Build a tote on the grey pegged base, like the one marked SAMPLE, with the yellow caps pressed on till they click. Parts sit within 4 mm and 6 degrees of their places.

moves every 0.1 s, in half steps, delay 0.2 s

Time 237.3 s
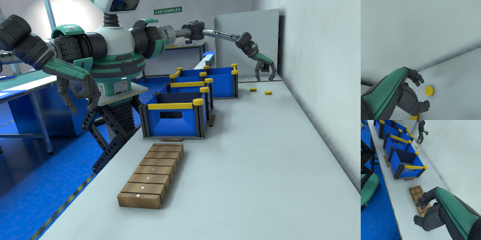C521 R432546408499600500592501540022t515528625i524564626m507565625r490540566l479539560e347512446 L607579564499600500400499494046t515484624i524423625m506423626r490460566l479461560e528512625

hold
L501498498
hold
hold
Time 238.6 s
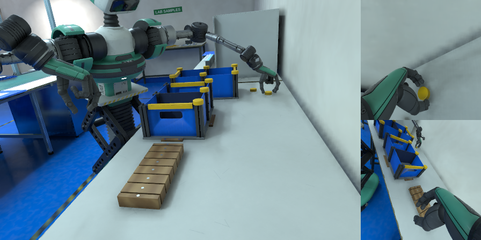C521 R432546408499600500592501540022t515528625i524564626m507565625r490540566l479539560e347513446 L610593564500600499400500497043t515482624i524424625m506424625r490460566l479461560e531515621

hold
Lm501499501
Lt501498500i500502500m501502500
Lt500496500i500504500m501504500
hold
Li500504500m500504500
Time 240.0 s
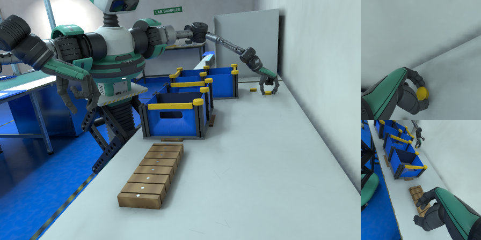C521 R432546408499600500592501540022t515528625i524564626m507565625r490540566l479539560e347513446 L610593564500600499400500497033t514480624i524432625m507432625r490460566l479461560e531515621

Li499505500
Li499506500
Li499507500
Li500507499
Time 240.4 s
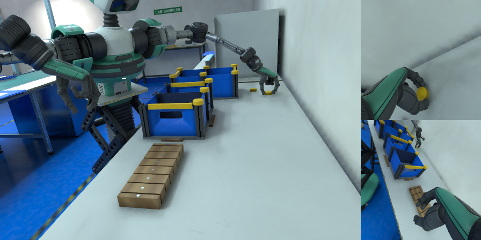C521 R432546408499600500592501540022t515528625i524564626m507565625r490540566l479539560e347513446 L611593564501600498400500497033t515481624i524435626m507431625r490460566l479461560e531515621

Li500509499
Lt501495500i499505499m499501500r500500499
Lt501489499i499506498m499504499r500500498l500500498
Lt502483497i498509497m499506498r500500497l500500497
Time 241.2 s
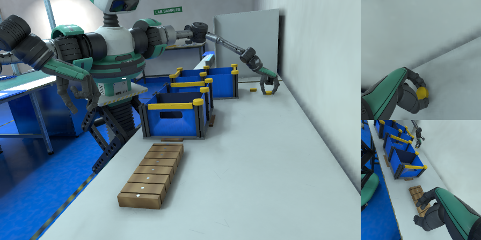C521 R432546408499600500592501540022t515528625i524564626m507565625r490540566l479539560e347513446 L610593564501600499400501497027t515478624i524438626m506432625r490460563l479461557e530515622

L437418458t501489498i498508498m500505499r500500497l500500498
L413414443t501488498l500500498
L400422438t502485497i499508497r500499497l500500498
L391428432t502484497i499509497m500506498l500499498
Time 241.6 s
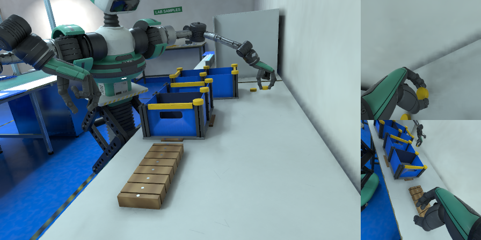C521 R432546408499600500592501540022t515528625i524564626m507565625r490540566l479539560e347513446 L601581558500600499400500496027t515479625i524439626m506433625r490460560l479460554e528514626

L388432433
L384438433t502483496i498509497r499499499l500499499e515478479
L379444434l500499499e520472467
L376446435r500499499e524466456
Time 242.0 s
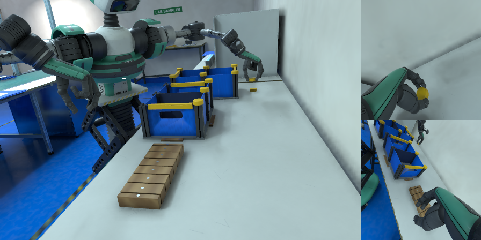C521 R432546408499600500592501540022t515528625i524564626m507565625r490540566l479539560e347513446 L579566544501600499400500496027t515478625i525440626m506433625r490459557l479460552e528512625

L373454436e525462443
L372460437e526454429
L368468440t502484497r500499499
L364480442
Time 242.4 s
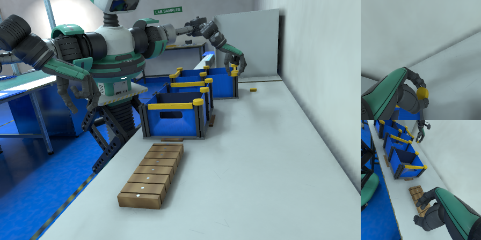C521 R432546408499600500592501540022t515528625i524564626m507565625r490540566l479539560e347512446 L554556531501600499400500497027t515478624i524440626m506433625r490458557l478459551e533504614

L362492443e517456382
L361500445e508454370
L359502448e488436360
L357502451e464416357
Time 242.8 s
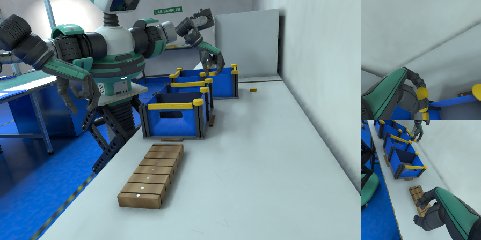C521 R432546408499600500592501540022t515528625i524564626m507565625r490540566l479539560e347512446 L528553519501600499400501497027t515478625i524440626m506433625r490458556l478459551e537495592

L357504454e439410356
L356504456e423422360
L358506461e410440369
L371512467e413466385
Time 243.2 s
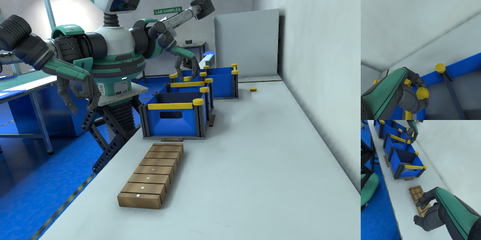C521 R432546408499600500592501540022t515528625i524564626m507565625r490540566l479539560e347512446 L499553509501600499400501497027t515478625i524440626m506433625r490458556l478459551e527478563

L388520473
L426524484
L460522492
L488514497
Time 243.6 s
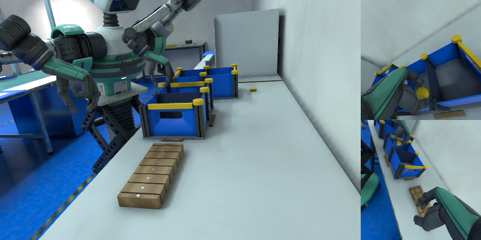C521 R432546408499600500592501540022t515528625i524564626m507565625r490540566l479539560e347512446 L475556502501600499400501497027t515478625i524440626m506433625r490458556l478459551e512475543

Lt502488498i498507498m500504499r499499500l500499500
hold
hold
hold
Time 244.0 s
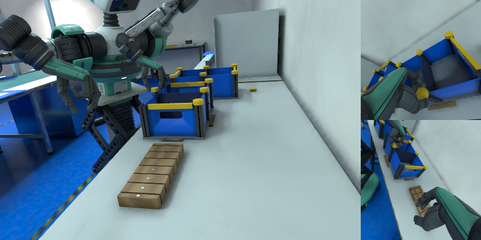C521 R432546408499600500592501540022t515528625i524564626m507565625r490540566l479539560e347512446 L472559502500600499400500497027t515479625i524439626m506433625r490457556l478458551e511476541

L499500502498498499500
L502500504497498498500
L503502502497500498500
L503504502
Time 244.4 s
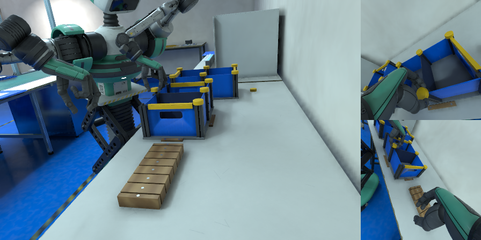C521 R432546408499600500592501540022t515528625i524564626m507565625r490540566l479539560e347512446 L472559502500600498400500496027t515479625i524439626m506433625r490457556l478458551e511476541

L502508501498500499500
L500510500
L498510499
L500508500
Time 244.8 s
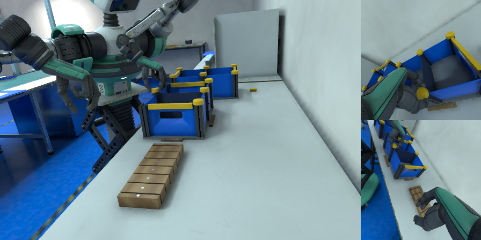C521 R432546408499600500592501540022t515528625i524564626m507565625r490540566l479539560e347512446 L473560502501600497400501496027t515479625i524439626m506433625r490457556l478458551e511476540

hold
L499502502
Lt501486497m500505498
Lt501485497i499509498m500506498
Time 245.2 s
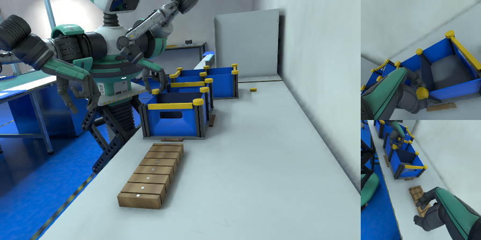C521 R432546408499600500592501540022t515528625i524564626m507565625r490540566l479539560e347512446 L473561502501600497400501496027t515478625i524439626m506433625r490457556l478458551e511476540

L500502500t501484496i499509497
Lt501492499i499505499m500503499
L500500500t500501500i499500500m500500501
Li499499500m500499500
Lt500502500i500498500m500498500
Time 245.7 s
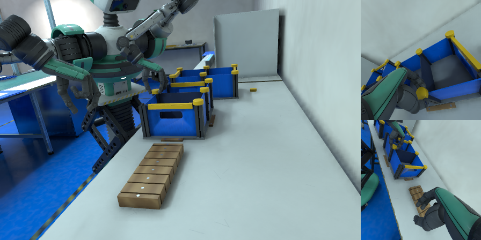C521 R432546408499600500592501540022t515528625i524564626m507565625r490540566l479539560e347512446 L473561502501600497400501496028t515479625i524439627m506433625r490457556l478458551e511476540

L499500502t500502500i500498500
Lt500502500i500497500m500497500
Lt500503500i500493499m500496500r500501502l500501501
Lt501500500i500491499m500498500r500502506l501502505
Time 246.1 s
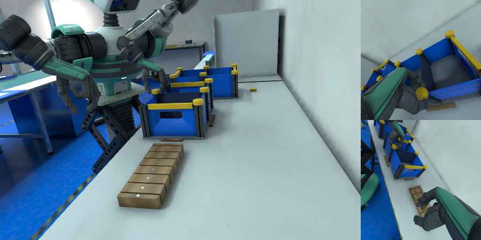C521 R432546408499600500592501540022t515528625i524564626m507565625r490540566l479539560e347512446 L473561502501600497400501496033t514481625i524436627m506431625r490457556l478458551e511477540

Lt501497500i500493499m500499500r500501504l500502503
Lr501503504l501502505
L500494500t500502500i500494500m500495500r501502504l500500503
L500486500m500494500
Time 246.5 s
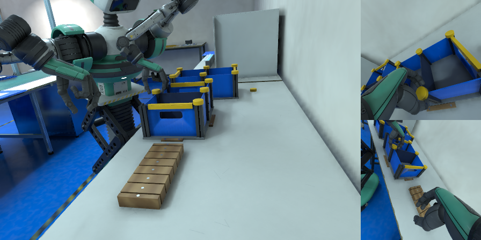C521 R432546408499600500592501540022t515528625i524564626m507565625r490540566l479539560e347512446 L473561502501600497400501496037t515480625i524428626m506428625r490459561l478460555e511476540

L504476500m500495500r500500502l500500502
L511472502502500497500r499499502l501501502
L520474505502500492500
L533484508503500488500
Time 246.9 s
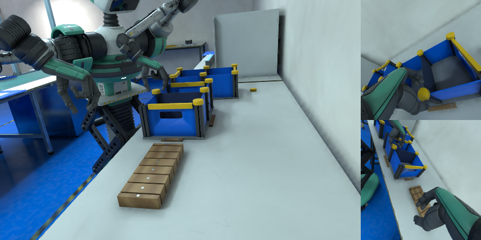C521 R432546408499600500592501540022t515528625i524564626m507565625r490540566l479539560e347512446 L474557502502600497400502496045t515483625i524423626m506423625r490460565l478460559e511475542

L535498507503500488500
L526508507501500491500
L512516503500500496500
L503522502
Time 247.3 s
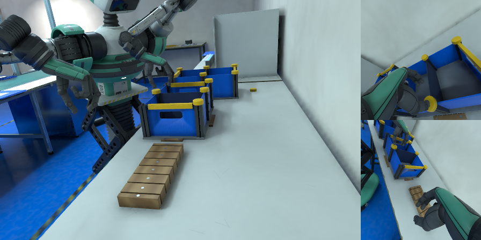C521 R432546408499600500592501540022t515528625i524564626m507565625r490540566l479539560e347512446 L480556503509600499400509496046t515483625i524423626m506423625r490460566l479461559e512474544

L500524500
L502526501
L503528502
Lt501503501
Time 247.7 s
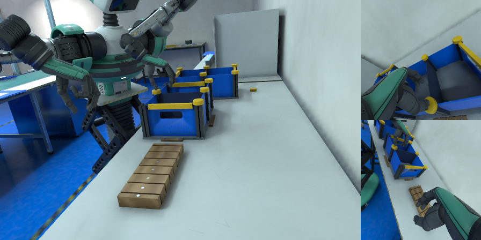C521 R431546408499600500592501540022t515528625i524564626m507565625r490540566l479539560e347512446 L480557503509600498400509496043t515481624i524423626m506423625r490460566l479461559e513474544

Lt501504501
Lt500505502
hold
Lt501505502
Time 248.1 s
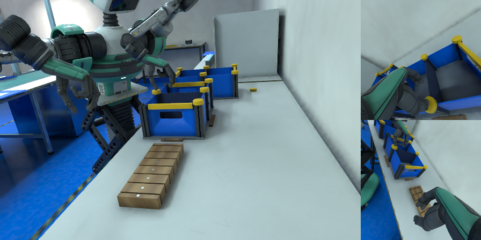C521 R432546408499600500592501540022t515528625i524564626m507565625r490540566l479539560e347512446 L480558503508600497400508496044t515481623i524423626m506423625r490460566l479461559e513475544

L504514500t501506502
L506498501503500495500t501506501
L528480500501506498500e509484528
L555462502500512500500t500504500
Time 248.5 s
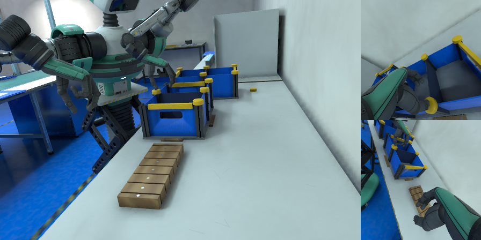C521 R432546408499600500592501540022t515528625i524564626m507565625r490540566l479539560e347512446 L480557504507600498400507496047t515485625i524423626m506423625r490460566l479461559e513474545

L589464507500520500500t500499500
L618480513500528500500t500497500
L636496518500532500500t500496499
L641500526500532500500e557540658
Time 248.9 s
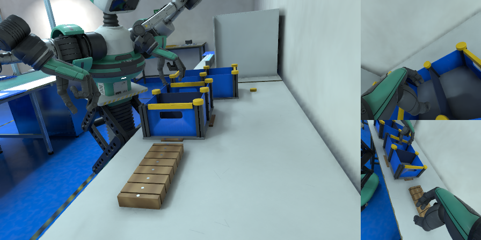C521 R432546408499600500592501540022t515528625i524564626m507565625r490540566l479539560e347512446 L497551504506600497401507510049t515486625i524423626m506423625r490460566l479461559e524473563

L638500534500534500500e539552665
L635498539500534500500e526574667
L633498547500536500500e511600665
L630500555500536500500e493618656
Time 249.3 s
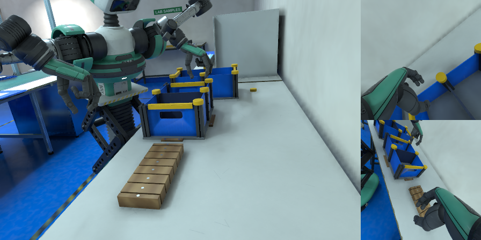C521 R432546408499600500592501540022t515528625i524564626m507565625r490540566l479539560e347512446 L524551511504600496406505533046t516484624i524423626m506423625r490460566l479461559e533484596

L627502564500536500500e472618640
L625502572502536501500
L618500580503536499500
L611500587503536499500
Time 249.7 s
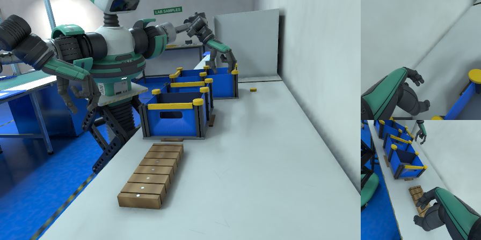C521 R432546408499600500592501540022t515528625i524564626m507565625r490540566l479539560e347512446 L550551523502600496417504556046t516484624i524423626m506423625r490460566l479461559e528506625

L604500595501536498500
L599500599500536500500
L589504605503536499500e467542527
L582510608503536499500
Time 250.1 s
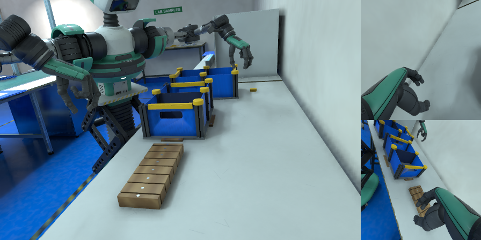C521 R432546408499600500592501540022t515528625i524564626m507565625r490540566l479539560e347512446 L572552542501600496433503574046t516484624i524423626m506423625r490460566l479461559e518518637

L573530604503532499500
L563554601503528499500
L555574596503526499500
L548586594503526499500
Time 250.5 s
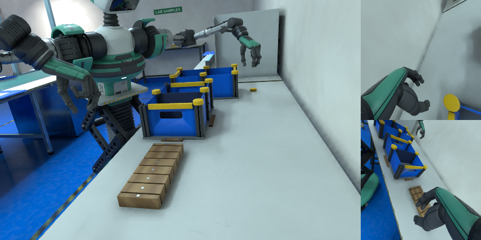C521 R432546408499600500592501540022t515528625i524564626m507565625r490540566l479539560e347512446 L586558564500600497451503587046t516484624i524423626m506423625r490460566l479461559e514523640

L541590587503524499500
L535586582501522498500e510484495
L526570562501516498500e514476492
L517548538501510498500
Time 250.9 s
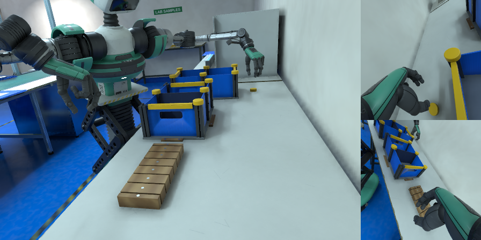C521 R432546408499600500592501540022t515528625i524564626m507565625r490540566l479539560e347512446 L595575582499600498467502594046t516484624i524423626m506423625r490460566l479461559e515522640

L507526516
hold
hold
hold
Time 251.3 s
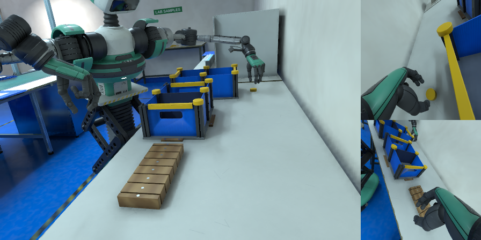C521 R432546408499600500592501540022t515528625i524564626m507565625r490540566l479539560e347512446 L597582587500600498471502596046t515484624i524423626m506423625r490460566l479461559e516520639

hold
L497508498i500501500m500501500
L494520499502500501500t500497500i500502500m500502500
L492536498t500492499i500505499m500504499r500500498l500500498
L494544499t499499500i500500499m500501500r500500501l500500501
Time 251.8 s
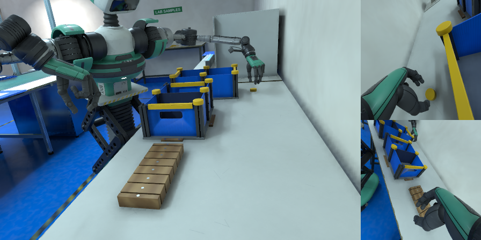C521 R432546408499600500592501540022t515528625i524564626m507565625r490540566l479539560e347512446 L597584587500600499471501596045t516483624i524424626m506423625r490460566l479461559e516520639

L497544498i500499500m500499500r500500501l500500501
L498536499l500500501e511488493
L498520499
Lt500501500
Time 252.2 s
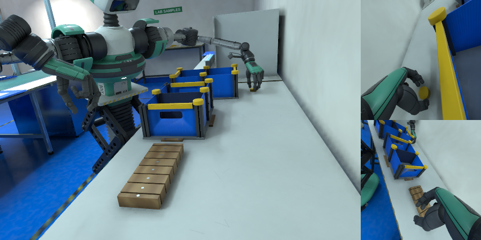C521 R432546408499600500592501540022t515528625i524564626m507565625r490540566l479539560e347512446 L596593587499600499471501596042t515482624i524424625m506424625r490460566l478461560e518519637

hold
hold
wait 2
L502500501499500502500
L502502501496500502500t500498500i500503500m500503500
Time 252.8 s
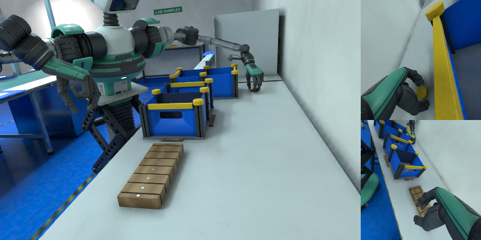C521 R432546408499600500592501540022t515528625i524564626m507565625r490540566l479539560e347512446 L596593587500600499471501596043t515482624i524424625m506424625r490460566l478461560e518519637

Lt500495500i500505500m500505500
Li500505500
Li500505500m500505500
Lt500496500i500505500m500505500
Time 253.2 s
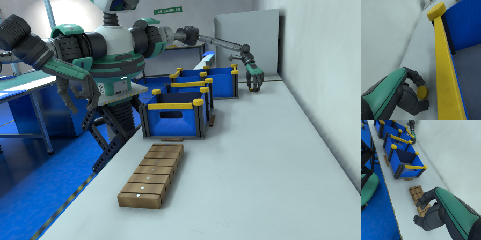C521 R432546408499600500592501540022t515528625i524564626m507565625r490540566l479539560e347512446 L596593587499600497471502596037t515480624i524428626m506428625r490460566l478461560e519518637

Lt500496500i500505500m500505500
Li500506500m500505500
Lt501500500i500506500m500499500
Li500506500m500499500
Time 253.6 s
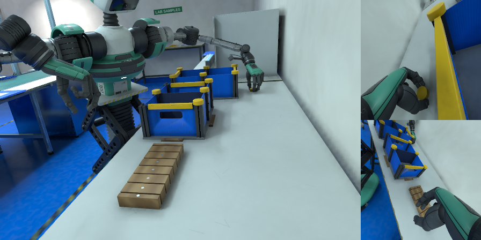C521 R432546408499600500592501540022t515528625i524564626m507565625r490540566l479539560e347512446 L596593587499600497471502596031t515479625i524434626m506432626r490460566l478461560e519518637

Lt501494499i500502499m500503499
Lt501488498i499503498m500506498r500500498l501500498
Lt501482496i499505497m500508497r500500497
L499500502i499506498l501500497
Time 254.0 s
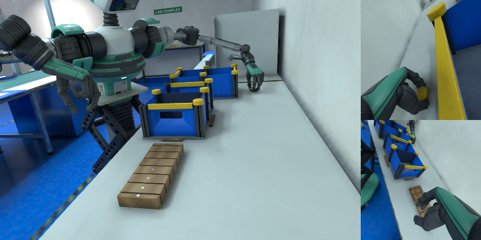C521 R432546408499600500592501540022t515528625i524564626m507565625r490540566l479539560e347512446 L596593587499600497471502596030t515480624i524436625m506433625r490460566l478461559e519518637

L500480500503500499500t501484497r500500497
L498454496r500500497l501500497
L488418486
L477394472r500500497l501499498
